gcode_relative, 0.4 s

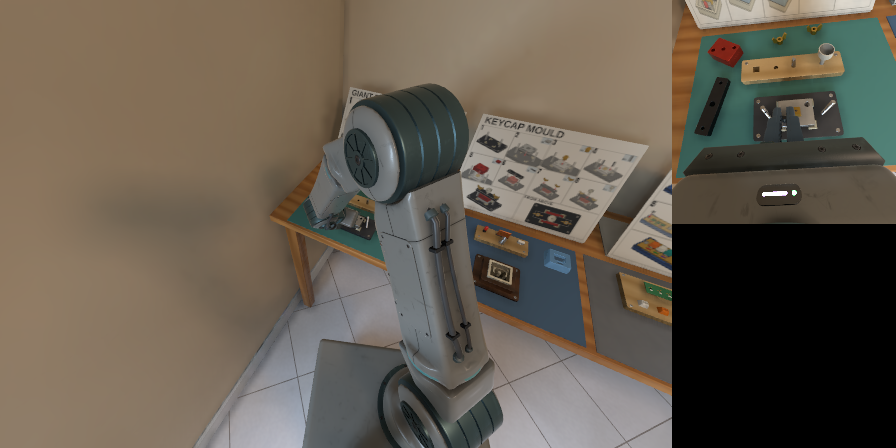R 539 191 51, 65 -25 -72, -35 -94 0, 6. Base. Camera 0 160 634, 64 8 -76, 13 -99 0

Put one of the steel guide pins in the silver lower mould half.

G91 G1 X0.1 Y-0.9 Z-5.6 A0.0 B0.0 C0.0 S0.0
